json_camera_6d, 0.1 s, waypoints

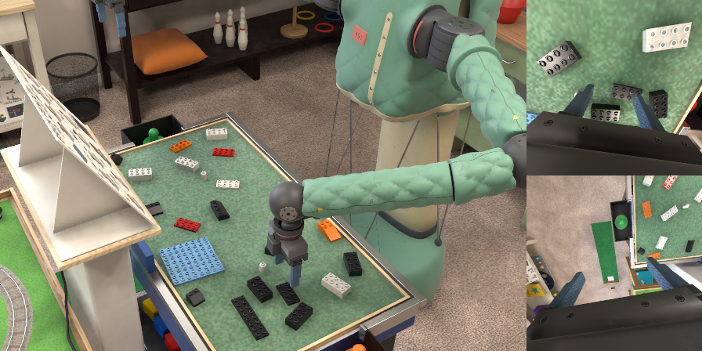R -426 -425 1898, -1 79 61, 60 49 -63, 110. L 55 221 1572, 0 79 61, 42 55 -72, 71. Base. Camera 1198, 1 -79 -61
{"right": {"position": [-0.426, -0.425, 1.898], "rotation": [0.802, -0.363, 0.475, 0.597, 0.495, -0.632], "gripper": 0.110}, "left": {"position": [0.055, 0.221, 1.572], "rotation": [0.905, -0.255, 0.340, 0.424, 0.552, -0.718], "gripper": 0.071}, "base": [0.000, 0.000, 0.000]}

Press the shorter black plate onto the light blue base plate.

{"right": {"position": [-0.426, -0.425, 1.898], "rotation": [0.802, -0.362, 0.475, 0.597, 0.495, -0.632], "gripper": 0.110}, "left": {"position": [0.059, 0.235, 1.552], "rotation": [0.905, -0.254, 0.340, 0.425, 0.552, -0.718], "gripper": 0.064}, "base": [0.000, 0.000, 0.000]}
